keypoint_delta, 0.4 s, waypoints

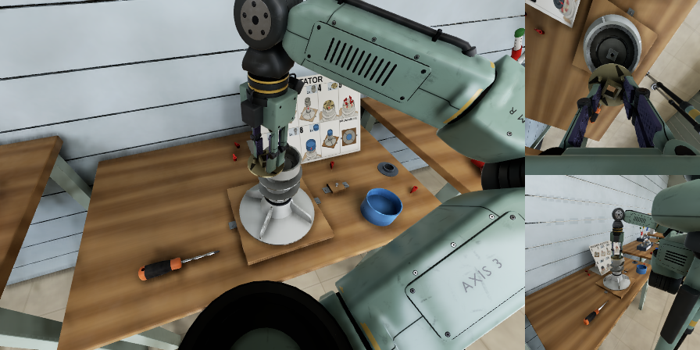R 9 321 337, 0 100 0, 71 0 -70, 36. Base. Head 2 49. Camera 607, 0 75 66, 100 0 0

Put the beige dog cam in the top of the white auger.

R525501524505501495493501505 B500500500
